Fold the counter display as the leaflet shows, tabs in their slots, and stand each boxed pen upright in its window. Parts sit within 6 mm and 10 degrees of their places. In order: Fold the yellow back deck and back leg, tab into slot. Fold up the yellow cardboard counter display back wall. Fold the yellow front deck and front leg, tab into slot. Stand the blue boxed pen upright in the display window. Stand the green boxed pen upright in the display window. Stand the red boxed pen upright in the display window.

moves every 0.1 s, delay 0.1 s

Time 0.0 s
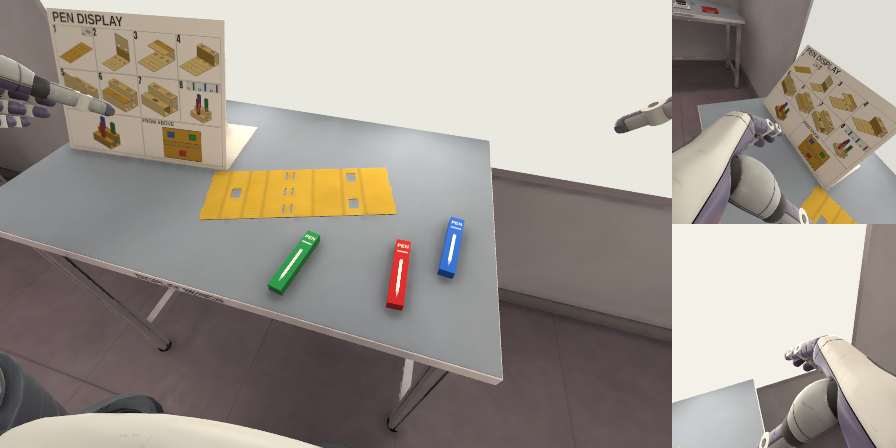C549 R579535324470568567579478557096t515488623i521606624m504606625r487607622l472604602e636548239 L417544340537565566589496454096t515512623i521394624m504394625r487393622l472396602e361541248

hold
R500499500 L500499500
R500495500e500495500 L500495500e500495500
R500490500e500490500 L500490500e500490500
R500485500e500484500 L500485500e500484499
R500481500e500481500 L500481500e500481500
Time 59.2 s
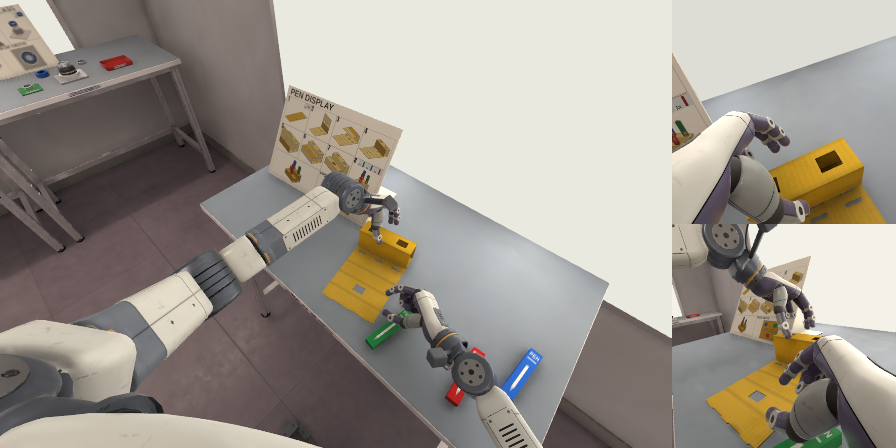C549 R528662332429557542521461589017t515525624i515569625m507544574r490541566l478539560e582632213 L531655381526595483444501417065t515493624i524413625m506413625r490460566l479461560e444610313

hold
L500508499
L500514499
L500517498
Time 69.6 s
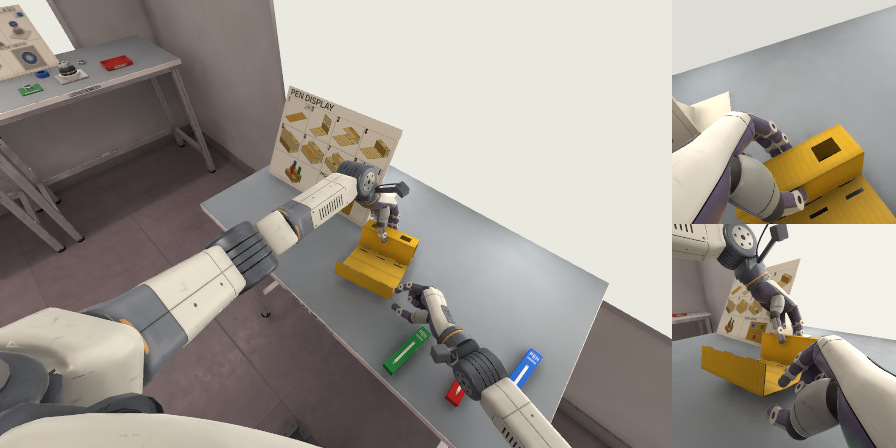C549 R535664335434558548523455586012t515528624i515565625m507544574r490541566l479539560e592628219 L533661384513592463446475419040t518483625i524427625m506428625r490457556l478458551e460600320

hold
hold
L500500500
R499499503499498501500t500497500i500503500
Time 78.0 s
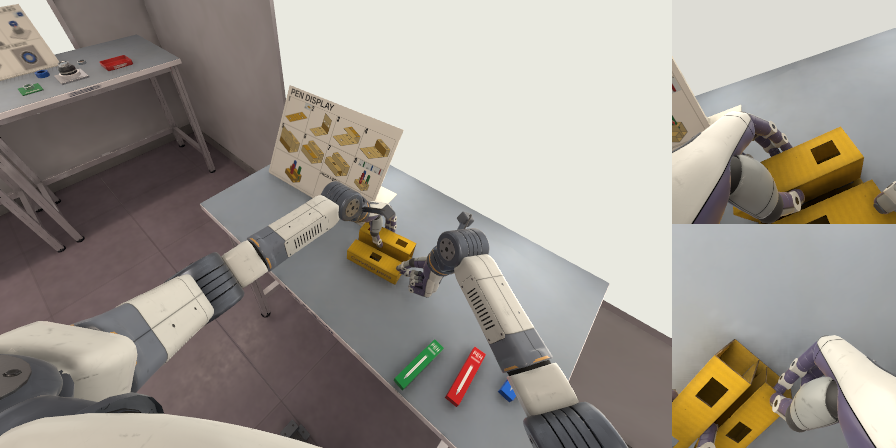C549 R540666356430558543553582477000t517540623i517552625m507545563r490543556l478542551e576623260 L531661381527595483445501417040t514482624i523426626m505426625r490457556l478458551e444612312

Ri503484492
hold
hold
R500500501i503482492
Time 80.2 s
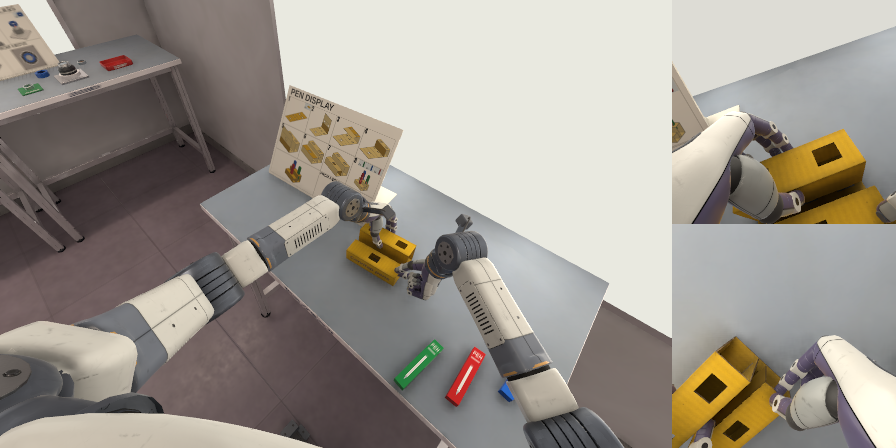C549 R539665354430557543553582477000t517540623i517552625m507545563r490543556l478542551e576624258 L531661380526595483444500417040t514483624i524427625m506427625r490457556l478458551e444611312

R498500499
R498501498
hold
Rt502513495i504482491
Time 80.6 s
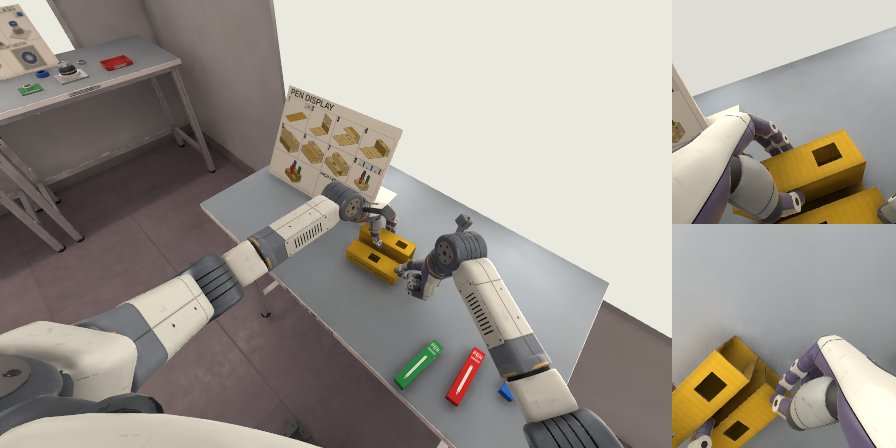C549 R538665354430557543553582477000t517540623i517552625m507545563r490543556l478542551e576624258 L531661380526595483444500417040t514483624i524428625m506427625r490457556l478458551e444611312

hold
Lt507478495
hold
R499502499
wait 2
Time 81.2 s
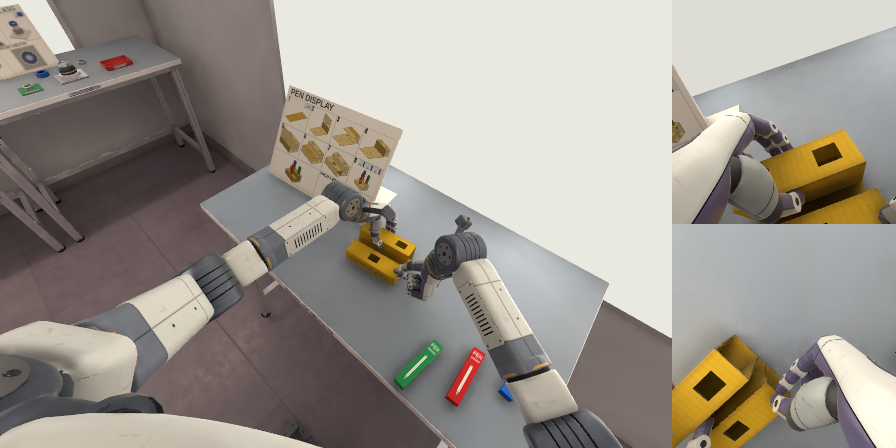C549 R538665353430557543553582477000t516540623i517552625m507545563r490543556l478542551e576624258 L531661380526595483444500417040t514483624i524428625m506427625r490457556l478458551e444611312

hold
R500502500
R500502501t501512496
R501502502
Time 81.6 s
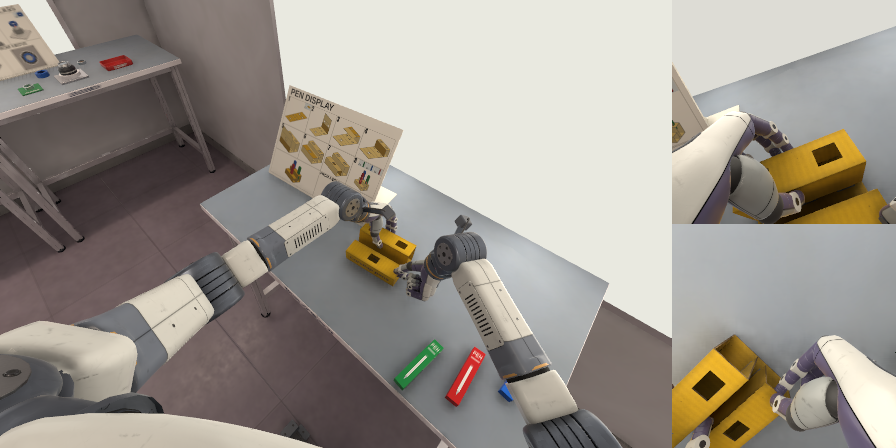C549 R538665353430557543553582477000t516540623i517552625m507545563r490543556l478542551e576624258 L531661380526595483444500417040t514483624i524427625m506427625r490457556l478458551e444611312

R501503502 Lt508478495
R501504502
R501505501
R500506501t502513495i504481491
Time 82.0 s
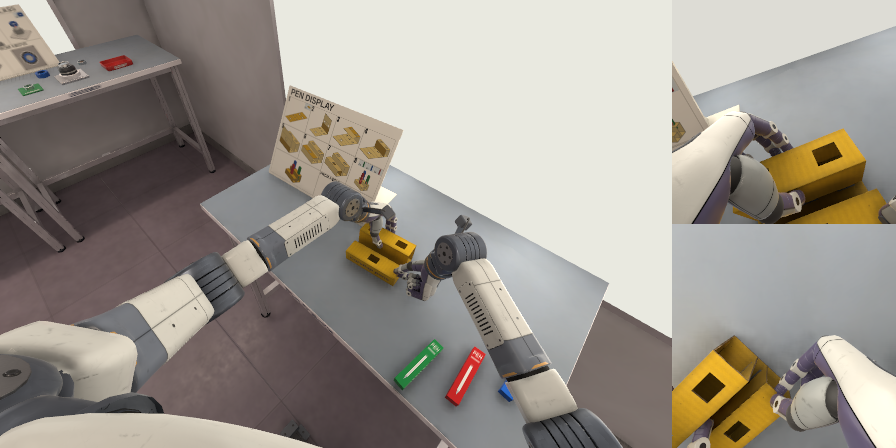C549 R538666354430557543553582477000t516540623i517552625m507545563r490543556l478542551e576624258 L531661380526595483444501417040t515483624i524427625m506427625r490457556l478458551e444611313

R500507501
hold
hold
R500503502
R500501502
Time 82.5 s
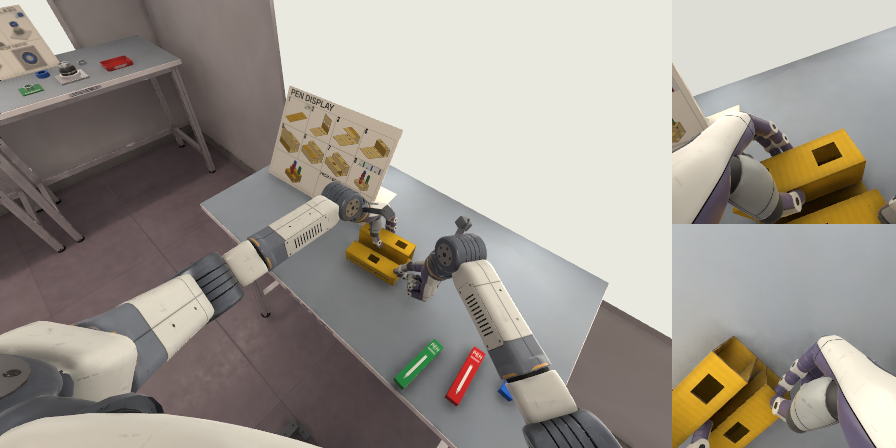C549 R538666354430557543553582477000t516538623i517550624m507545563r490543556l478542551e576624258 L531661381526595483444501417040t515482624i524427625m506427625r490457556l478458551e445611313

R500500502
R500499502
hold
hold
hold
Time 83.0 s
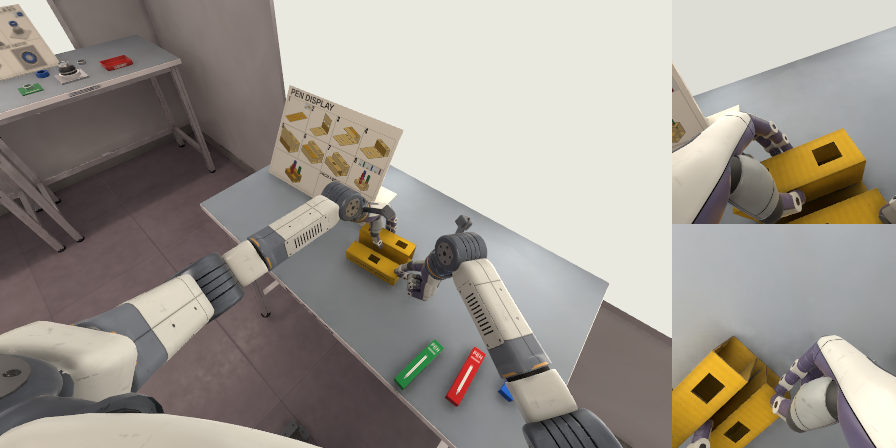C549 R538666354430558543553582477000t516539623i517552625m507545563r490543556l478542551e576624258 L531661380526595483444500417040t515483624i524427625m506427625r490457556l478458551e444611312

R500502501
R500504502t500513495i503482491
R501505503 Lt508478495i498511497
R501506504i504481491
R502506505
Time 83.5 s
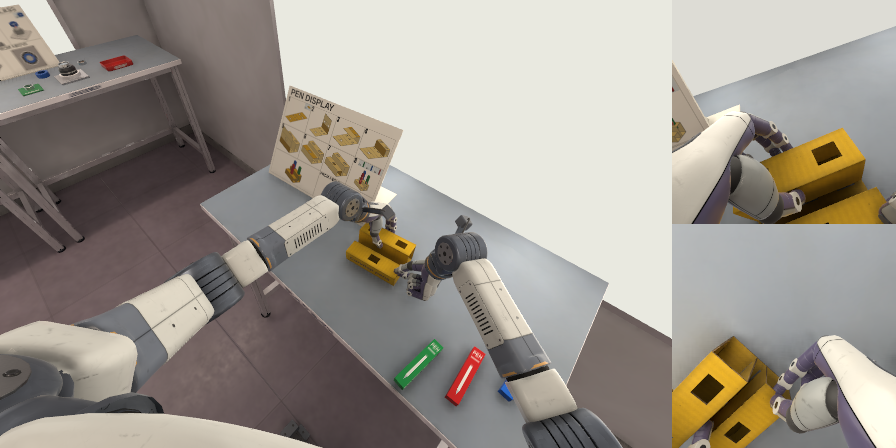C549 R539666354430557543553582477000t516539623i519551625m507545563r490543556l478542551e576624259 L531661381526595483444501417040t515482624i524427625m506427625r490457556l478458551e444612313

R502506505
Rt502515495
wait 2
R500503502t502508498i502491496 Lt504489499i499506499m500505499
R500500499t500500499i500499500 Lt499500500i500500501m500501500
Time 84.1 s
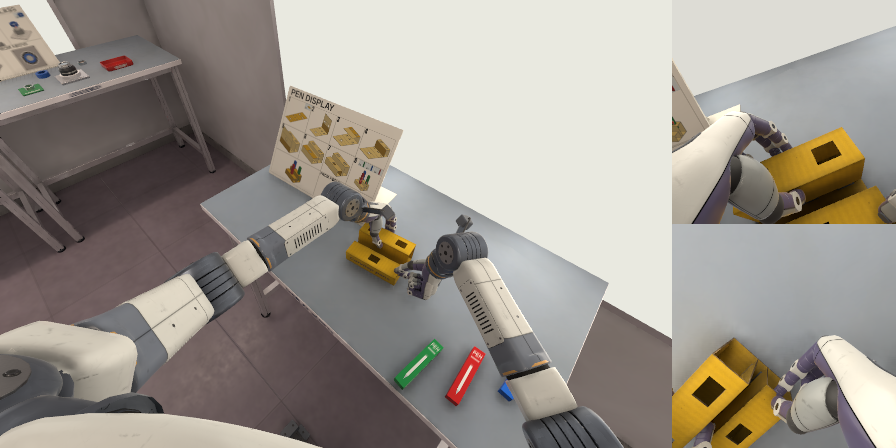C549 R539666355430557543553582477000t514538623i517550624m507545563r490543556l478542551e576624259 L531661381526595483444501417040t515482624i523427625m506427625r490457556l478458551e445612313

R505498495t500498500i500502500 Lt500502500i500498500m500498500
R513495489t499495500i499503499 Lt501503500i500496500m500496500
R520487482t499488501i498513500m500500502r500499502l500499501e519500484 Lt501509500i500489500m500488500r500501502l500501501
R522479478t500488501i498517501m500501504r500500504l500500503e523499482 L500498500t500510500i500489500m500488500r500504504l501503503
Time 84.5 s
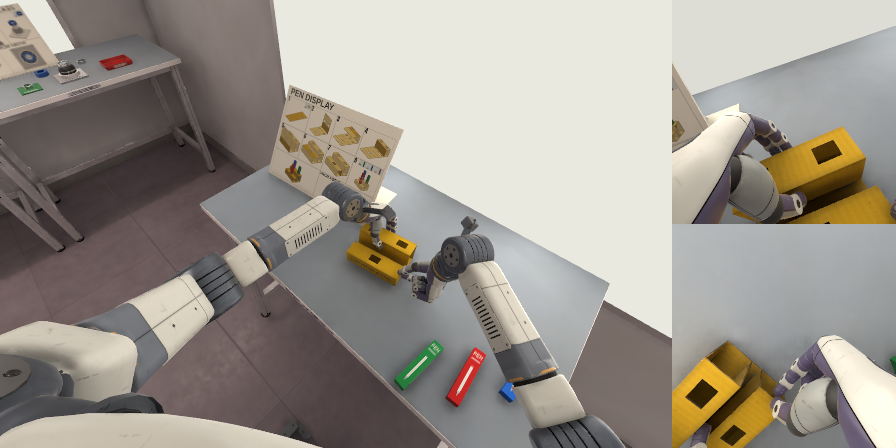C549 R542665351431558543553581477000t514535623i517553624m507545563r490543556l478542551e578625256 L531662380526595482445500417047t515486624i523424625m506424625r490457556l478458551e445612312

R520471478t501492501m500500505r500499504l500499504 L500493500t500507500m500492500r500501505l500502504
R518466479m499498508r501497504l501497504 L500486501t500502500r500501503l501501506
R514466482t500499500m500497505r501498504l501498505 L500478501r500499505l501500505
R512471484t500499500i500501500m500499504r500498504 L499473501t500499500
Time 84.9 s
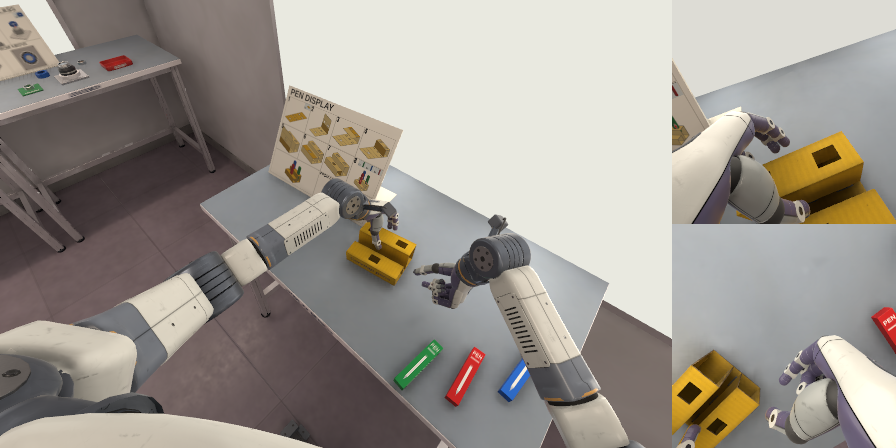C549 R550653342431558543553581477017t515525624i515569625m506544570r490540561l478539556e586624250 L531658380526595483445500417065t515494624i523414625m506414625r490459561l478460556e444611313

R507482490m500500502r500500502 L499471500l500500502
Rr500500502l500500502 L500474500r500500502
Rm500500502 L501483500l500500501
Rr500500502 Lr500501501
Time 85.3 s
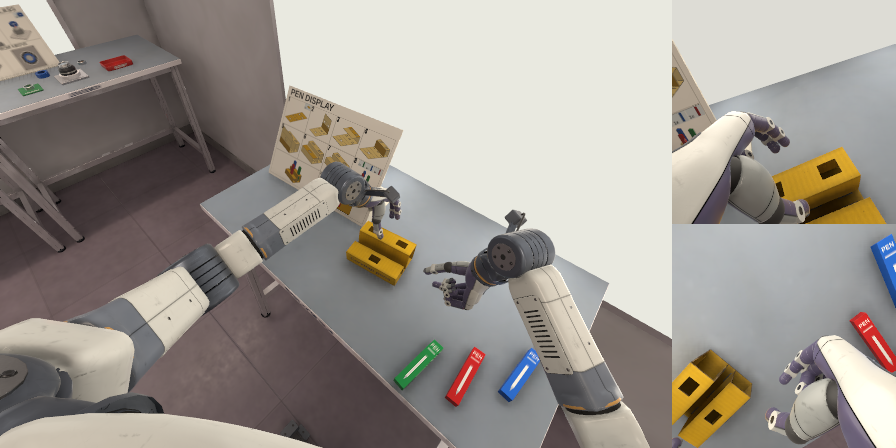C549 R552647339431558543553581477018t515524624i515570625m506543573r490540565l478539559e589624248 L531647380526595483445500417064t515493624i523414625m506414625r490459565l478460559e442609315

Lr500501501
hold
L500500500
Rt500499501i500502501
Rt500491502i500511502m499501509
Rt500479502i501522501m498514534
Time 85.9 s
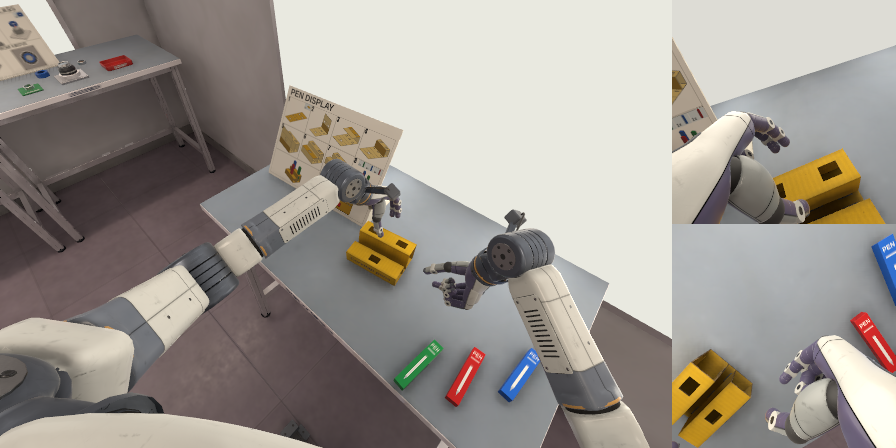C549 R552647339431558543553581477019t515523625i515572626m507543575r490540566l478539560e589624248 L531647380526595483445500417064t515493624i523414625m506414625r490460566l479460559e442608315

Rt501473500i504526499m498539547
Rt501473497i508524497m498557539
Rm500546517
Ri505507498m502528502
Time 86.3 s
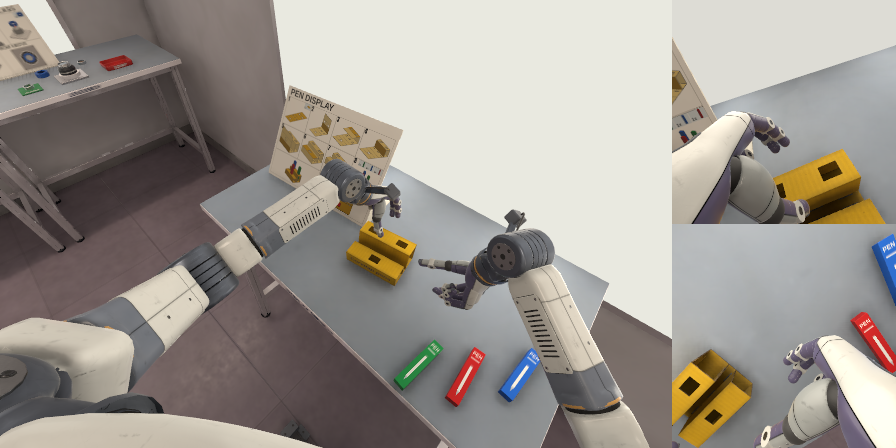C549 R552647339431558543553581477087t515493625i521602625m504588625r490540566l478539560e589624247 L531647380526595483445500417064t515493624i523414625m506414625r490460566l479460559e442608315

Rm502512499
hold
hold
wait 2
R507499496503489500500t500506501i500496501m500496500 L496499503
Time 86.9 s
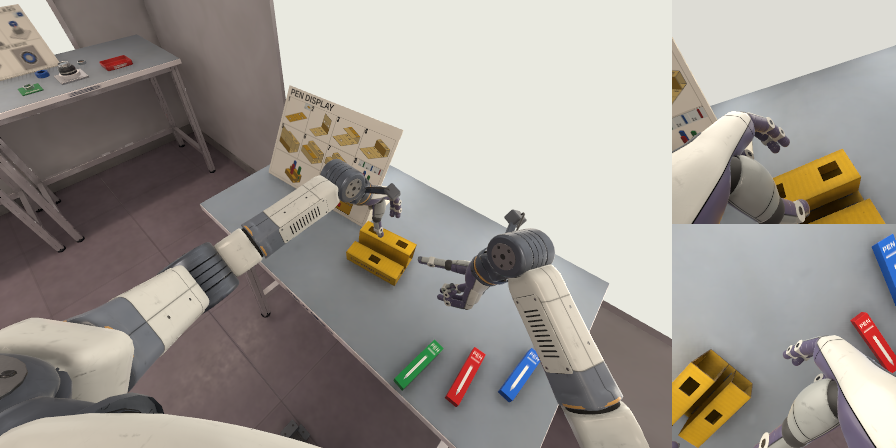C549 R552647339431558543553581477096t515488623i524606624m506606625r490540566l478539560e589624247 L531647380526595483445500417064t515493624i523414625m506414625r490460566l479460559e442608315

R514499491506477499500t500516501i500484501m500487500 L491498507501500501500
R523499486509467498500i500484501m500487500 L487497510501500502500
R526499483511461498500t499512500i500487500m500487500 L486497511501501502500
R528498482514458497500t499512500i500488500m500488500 L484497513501501502500
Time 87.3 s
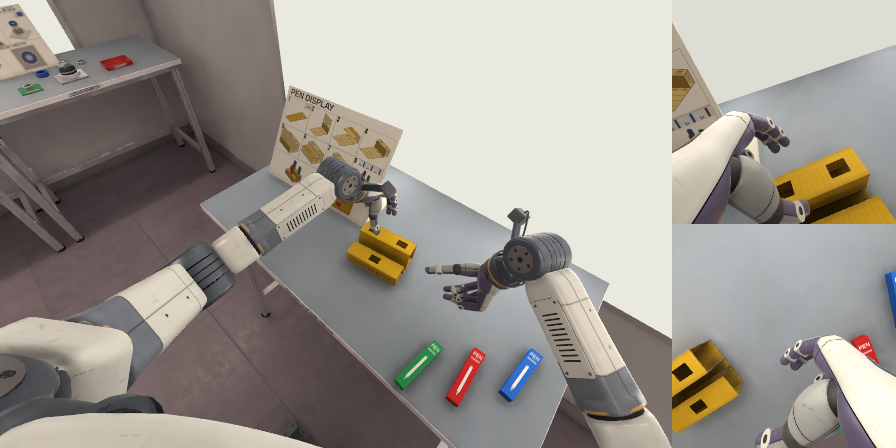C549 R556647335422556527558582497077t516501624i524592625m506596625r490540566l478539560e596621244 L528646382525595483445500417064t515493624i523414625m506414625r490460566l479460559e441608316

R527499482515458497500t500513500i500487500m500488500 L482497514502500502500
R527500482517458497500t500507500i500494500m500488500 L480496515502500502500
R527500481518459497500t500504500i500495500m500495500 L479496516502500502500
R527502480520459496500t500503500m500495500 L479496516501501502500
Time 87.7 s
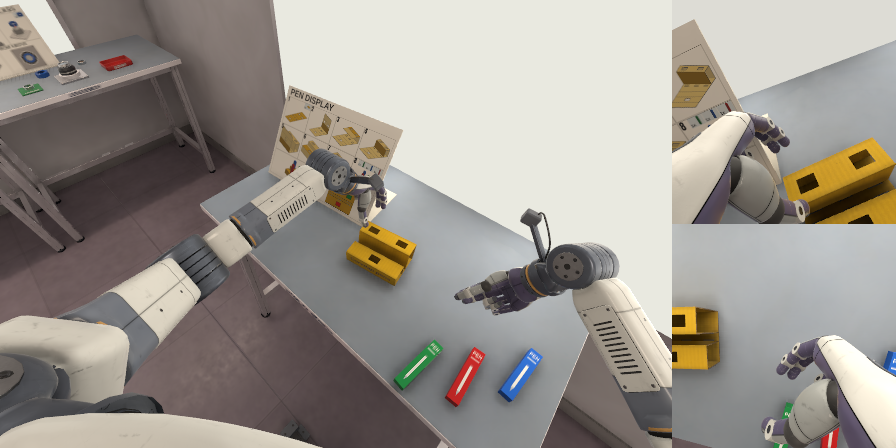C549 R567646327419557492548575545050t515515624i524579625m506581625r490540566l478539560e607615238 L521645388522596485444500417064t515493624i523414625m506414625r490460566l479460559e438605317

R527503480521460495500t500499500i500499500m501500500 L480496515501501502500
R527505480522461494500t501506499i500497499m500496499r500501499l501500499 L481496515501500502500
R527505479523461493500t500499500i500499500m501500500r500501500l501500500 L483497514502500502500e493491506
R526506479524462492500t500507499i500497500m500497500r500500499l500500499 L484497512502500502500
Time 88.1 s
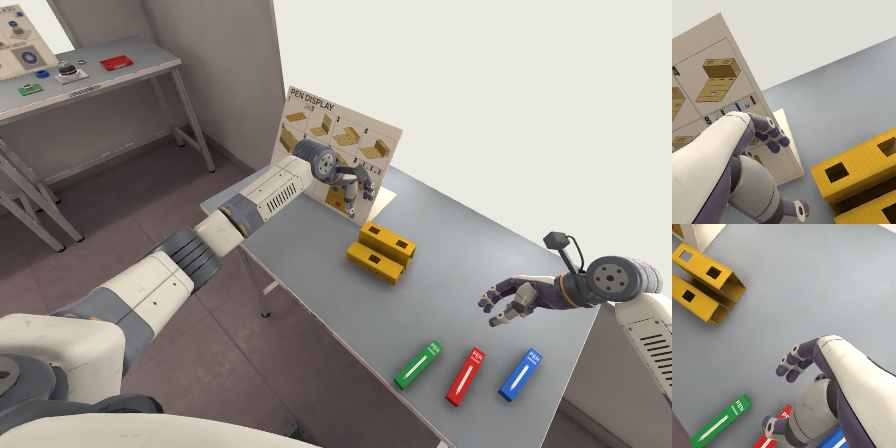C549 R579648318435569468516554583046t515516624i524576625m506577625r490540566l479539560e615609231 L513643394520597487443500418064t515493624i523414625m506414625r490460566l479460559e435603319

R527508479525463491500t500499501i500501501m500500501r500500501l500500501 L484497512501500502500
R526509480525464491500l500500501 L486497510501500502500
R526509480525466490500t500498500l501500500 L488497510
R524509481524469490500l500500499 L489498509501500501500
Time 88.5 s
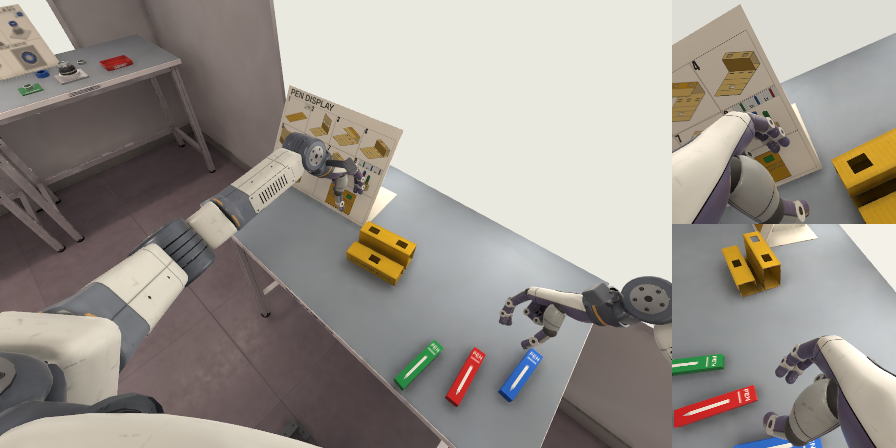C549 R590651310461586467474524594043t515518625i524576626m506576625r490540566l479539560e620605222 L507642399517598489443500418064t515493624i523414625m506414625r490460566l479460559e433600321

R521508484521473491500 L490498508501501501500
R516507487517478492500 L491498507
R513506491513484493500 L492499506500500501500
R507504495507491496500 L495499504
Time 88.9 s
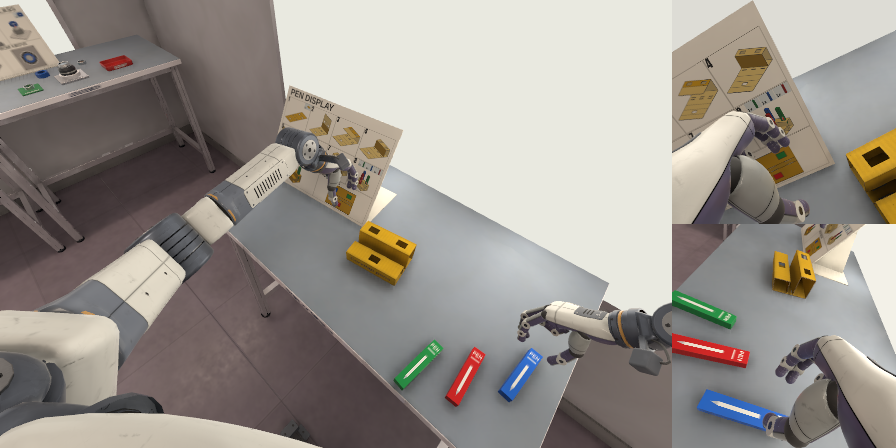C549 R600655304483597484442503581043t515518624i524576626m506576625r490540567l479539559e622602213 L502641403516598490443501418064t515493624i523414625m506414625r490460566l479460559e432598322

R503502498
hold
R500500500500500500500
hold
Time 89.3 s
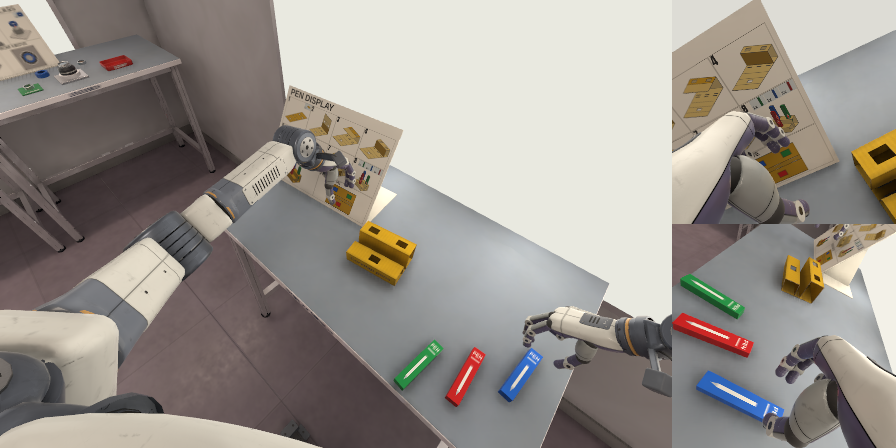C549 R602656302487599489435500576043t515518624i524576626m506576625r490540567l479539559e622601211 L501641403515598490443500418064t515493624i523414625m506414625r490460566l479460559e432598322

R500504500
R500513500
R500522500
R499527500
R500528500
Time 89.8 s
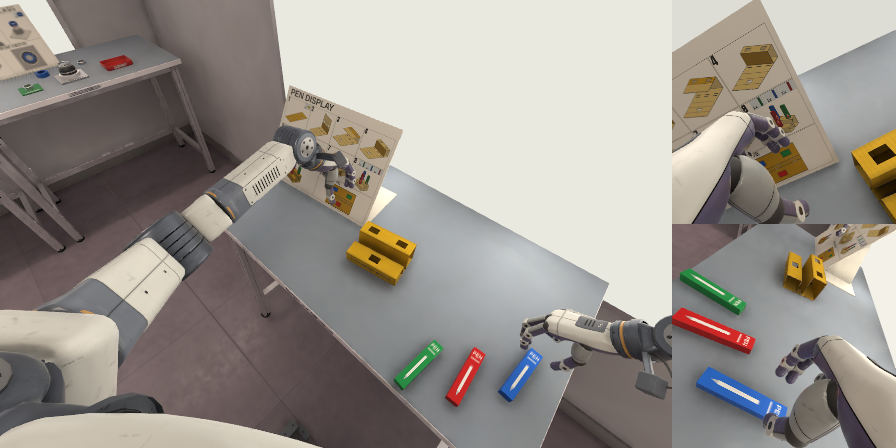C549 R602660303487599489435500576043t515518624i524576626m506576625r490540567l479539559e621603211 L501641403515598490443500418064t515493624i523414625m506414625r490460566l479460559e432598322

R500526500
R500521500
R500516500
R500510500
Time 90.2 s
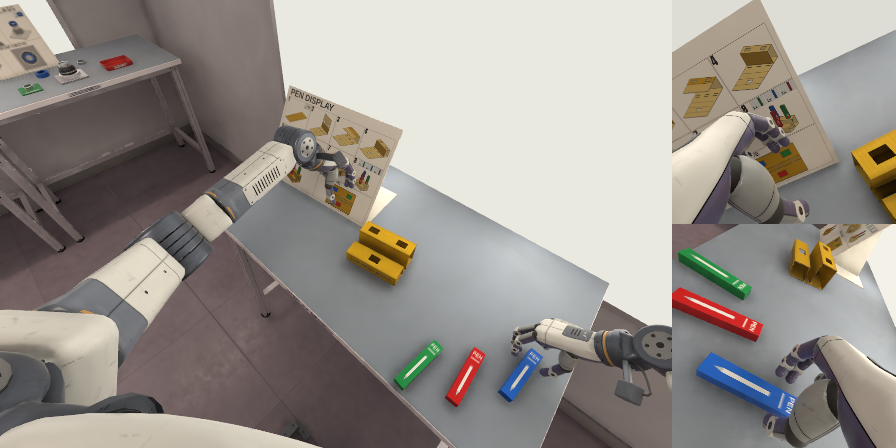C549 R602671303487599489435500576043t515518624i524576626m506576625r490540567l479539559e617607212 L501641403515598490443500418064t515493624i523414625m506414625r490460566l479460559e432598322

R500505500
hold
hold
hold
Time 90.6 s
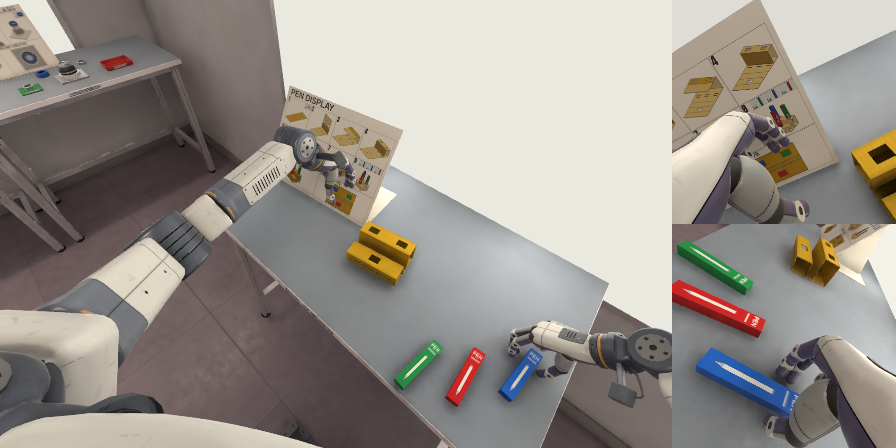C549 R602673303487599490435499576043t515518624i524576626m506575625r490540567l479539559e617608213 L501641404515598490443500418064t515493624i523414625m506414625r490460566l479460559e432598322

Rt500504500i500494499m500496500
hold
Ri500494500
Rt500504500i500496500m500496500
Ri500496500m500496500
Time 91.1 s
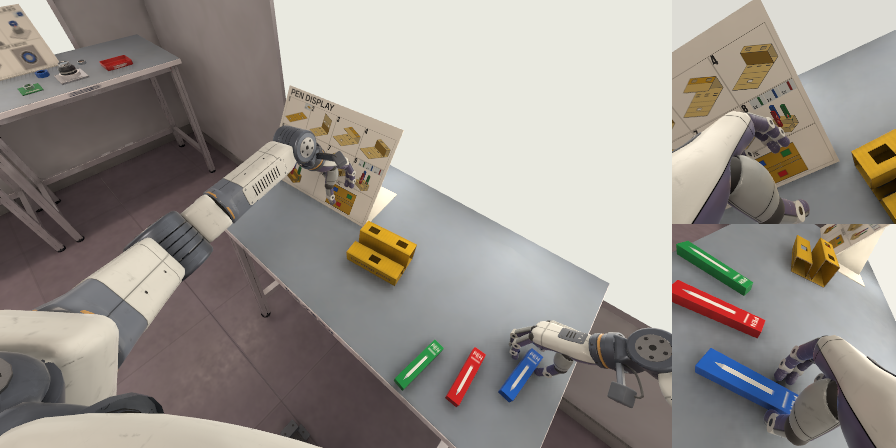C549 R602673303487599490435499576036t515521624i524570625m507574625r490540567l479539559e617608213 L501641403515598490443500418064t515493624i523414625m506414625r490460566l479460559e432598322

Rt500503500i500495500m500500501
Rt500503500i500496500m500501500
Rt500504500i500496500
Ri500495500
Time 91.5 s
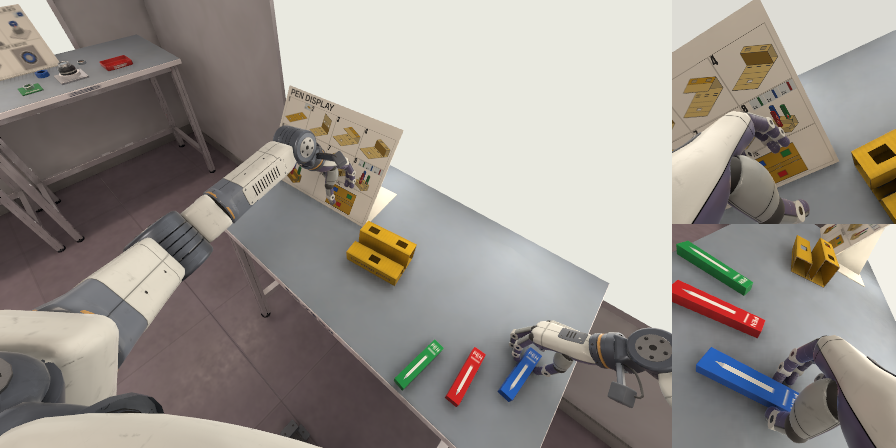C549 R602673303487599490435499576030t515525624i524565625m507574625r490540567l479539559e617608213 L501641403515598490443500418064t515493624i523414625m506414625r490460566l479460559e432598322

Rt500499500i500499500
Rt500510497i499495498m499494499r500500498l500500499
Rt502522493i498490496m499489497r500500497l500500497
Rt503530489i498486495m499485496l501500497
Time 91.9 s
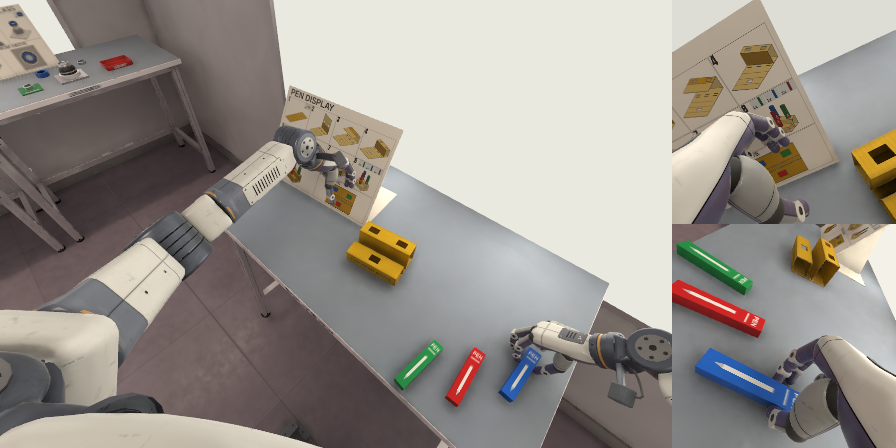C549 R602673303487599490435499576026t515527624i524564625m506573624r490540566l479539559e617608213 L501641403515598490443500418064t515493624i523414625m506414625r490460566l479460559e432598322

Rt504526491i498484495m500490497r500500497
Rt504526491i497481494m500492498r500500497l501501498
Rl500501498
Rt504526490m499492497r500500497l500500498
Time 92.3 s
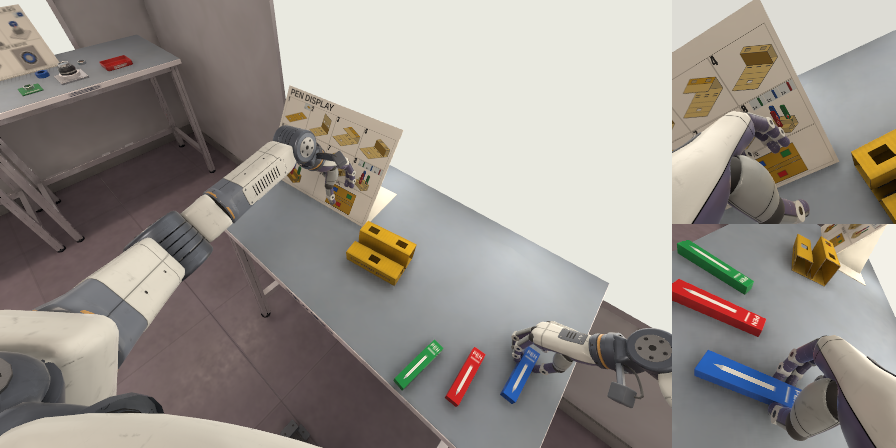C549 R602673303487599489435500576020t514530623i524564625m506567623r491540562l479540555e617608213 L501641403515598490443500418064t515493624i523414625m506414625r490460566l479460559e432598322

Rl500500498
Rt505526490r499500497l500501498
hold
R500493500503500497500
R498479501508499493500r500501498l500501498
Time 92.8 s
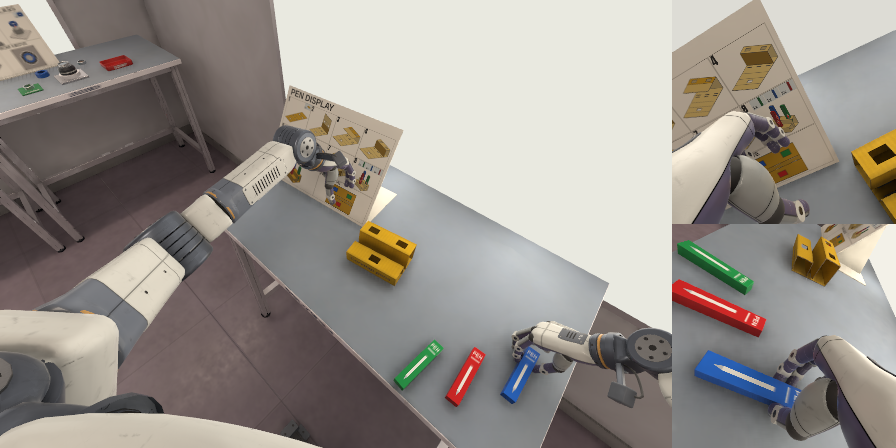C549 R602673303487599489435500576020t514530624i524564626m506566623r490540558l479541553e617608213 L501641403515598490443500418064t515493624i523414625m506414625r490460566l479460559e432598322

R489466508514497487500t505523492i498483494m500494498
R474460519520496481500t504517494i498486495m500497499
R460459531525495477500r500502499
R452463539527495476500m500496499
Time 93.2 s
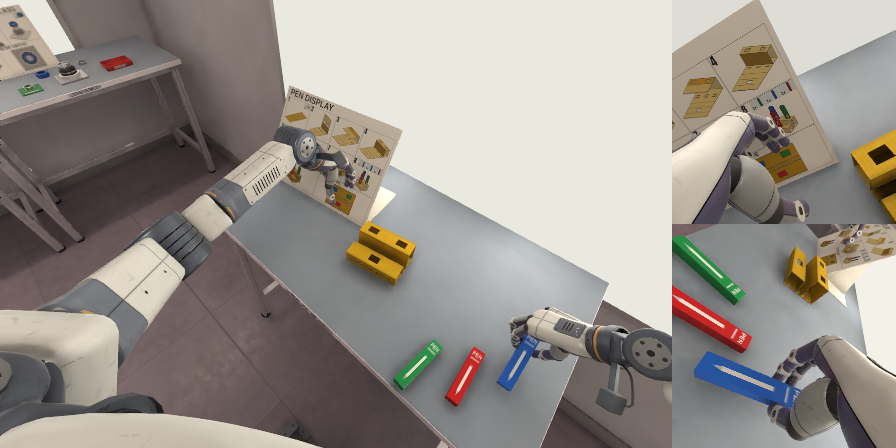C549 R596660309508599511432497573021t515530624i524564626m506567623r490541557l478542551e619605207 L501641404515598490443500418064t515493624i523414625m506414625r490460566l479460559e432598322

R450466544528495476500t504521493i498485495m500495498e470535516
R450467545528495476500t504524492i497483494m500493498e459542521
R451468545527496476500t505527490i497482493m500492497
R452470545526496476500
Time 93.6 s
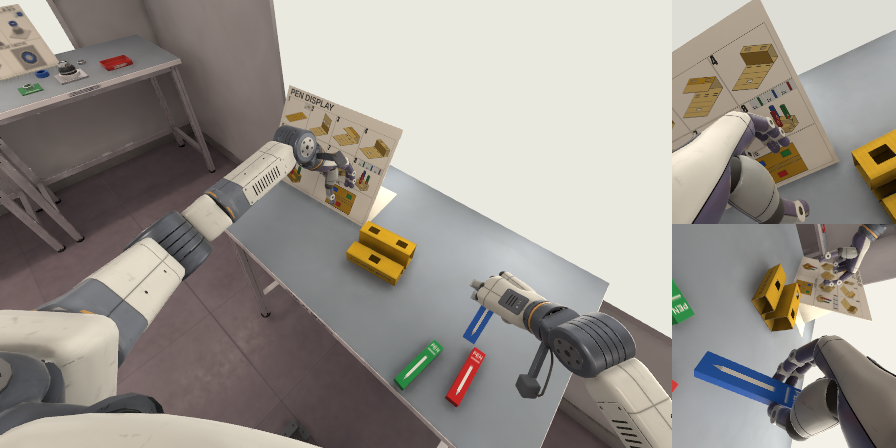C549 R577645327536580547426494567020t515530624i524564626m506566623r490543556l478542551e609616212 L501641403515598489443500418064t515493624i523414625m506414625r490460566l479460559e432598322

R451476547523496478500
R448485550519497482500
R448492553515497486500
R448496553513497488500
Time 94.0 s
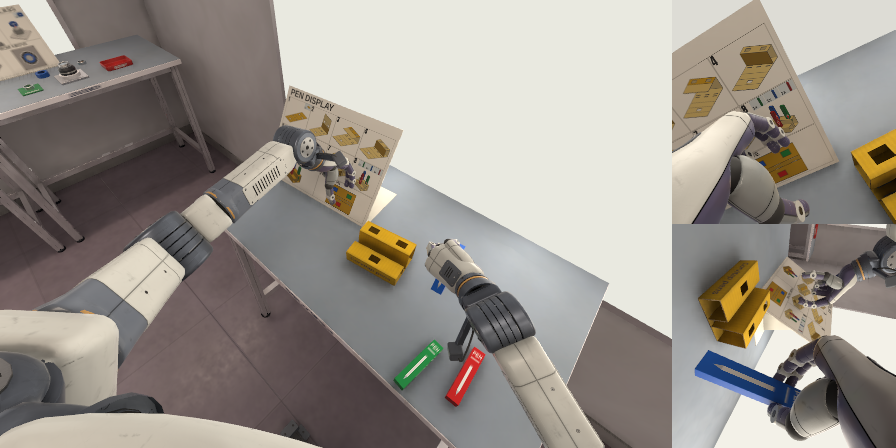C549 R558635347552551569422496562020t515530624i524564625m506566623r490543556l478542551e588629226 L501641403515598490443500418064t515493624i523414625m506414625r490460566l479460559e432598322

R448498553512498489500e454505545
R448499552512498489500e455499544
R451499550511497489500e454496540
R456501545509498491500e459492536
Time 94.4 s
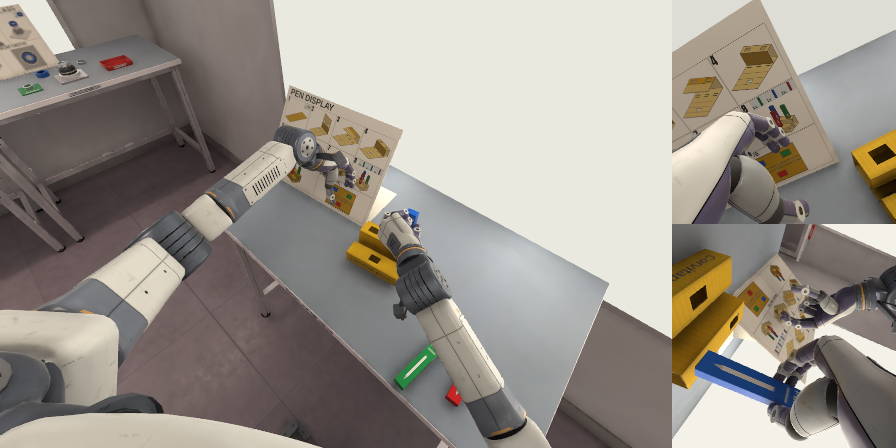C549 R537632369556529577419498559020t515530624i524564625m506566623r490543556l478542551e569632244 L501641403515598490443500418064t515493624i523414625m506414625r490460566l479460559e432598322

R462505537507498493500e473489534
R470509528505498495500e486487530
R482511517502499497500e494490520
R492507508e498494511
